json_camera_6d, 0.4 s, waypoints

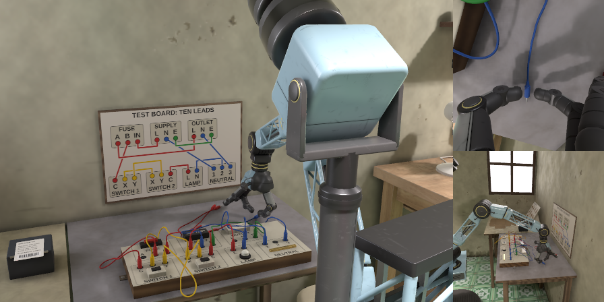R 109 233 1662, -5 95 31, -75 -25 61, 20, tips 0 -23 158, 30 123 159, 0 20 160, -30 122 159. Camera 1519, 0 -96 -27
{"arm": {"position": [0.109, 0.233, 1.662], "rotation": [-0.656, 0.204, -0.727, -0.753, -0.246, 0.610], "gripper": 0.020, "thumb": [0.000, -0.023, 0.158], "index": [0.030, 0.123, 0.159], "middle": [0.000, 0.020, 0.160], "ring": [-0.030, 0.122, 0.159]}}

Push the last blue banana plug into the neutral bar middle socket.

{"arm": {"position": [0.109, 0.251, 1.667], "rotation": [-0.659, 0.207, -0.723, -0.751, -0.246, 0.613], "gripper": 0.020, "thumb": [0.000, -0.023, 0.158], "index": [0.030, 0.126, 0.156], "middle": [0.000, 0.020, 0.160], "ring": [-0.030, 0.125, 0.157]}}
